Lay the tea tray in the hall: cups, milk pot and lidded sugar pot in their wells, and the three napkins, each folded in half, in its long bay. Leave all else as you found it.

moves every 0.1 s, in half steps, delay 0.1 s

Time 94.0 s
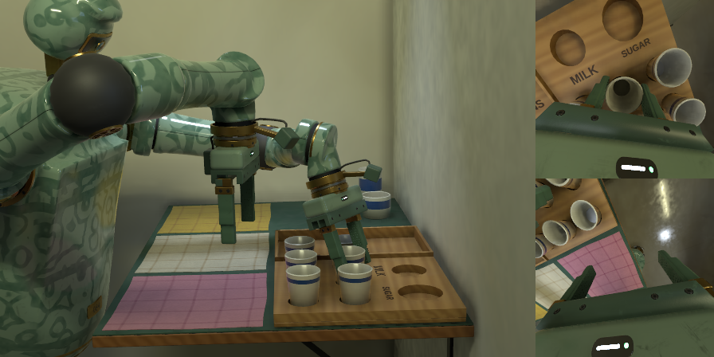C512 R485583519499600500479500402110e449523456 L531610549526594479436500423053e495570629

L498502501500500500497
L498502501500500500497
L498500501500500500497
L498500501
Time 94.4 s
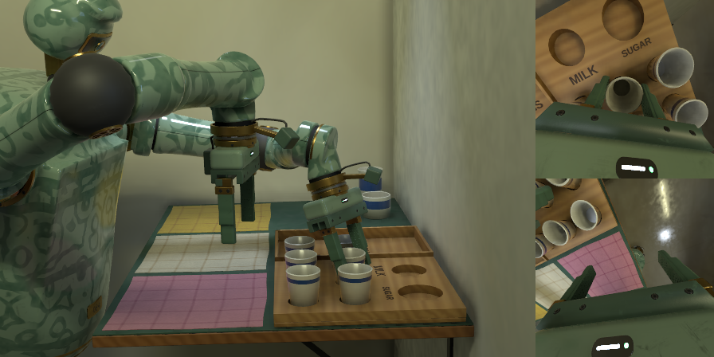C512 R485583519499600500479500402110e449523456 L531610549526594478436500423053e495570629

hold
L500500500500500500497
hold
L500500500500500500497
L500500500499500498497
L500500500499500498497
hold
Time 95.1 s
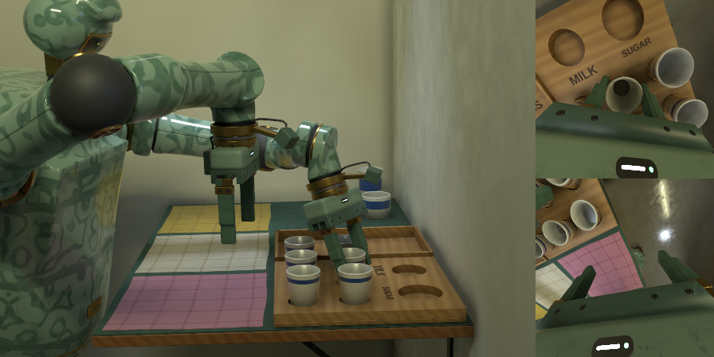C512 R485583519499600500479500402110e449523456 L531610549526594478436500423053e495570629

L498500501500500500515
hold
hold
hold
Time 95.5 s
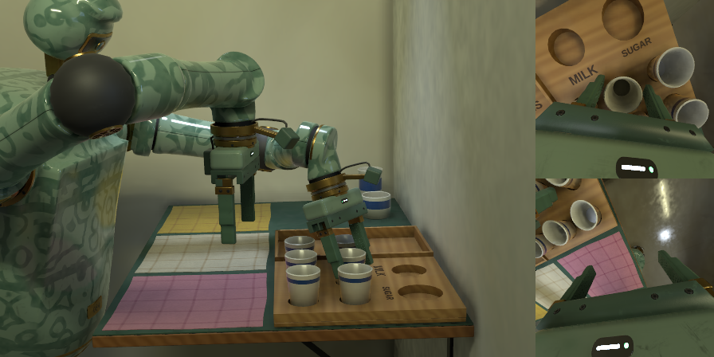C512 R485583519499600500479500402110e449523456 L531611549526594478436500423068e495570629

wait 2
L498490501
L496480502
L495464503
L493450508
